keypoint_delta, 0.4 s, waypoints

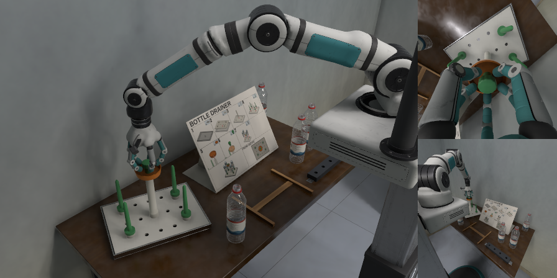R -216 744 1007, 0 100 0, -49 0 87, 44, tips 0 -30 147, 29 -9 146, 17 24 147, -18 24 146, -29 -9 146. Base. Camera 997, -1 54 84, 100 2 0

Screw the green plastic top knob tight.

R500500501536499540465500456t500500500i501499500m500500500r500500500l500500500 B500500500
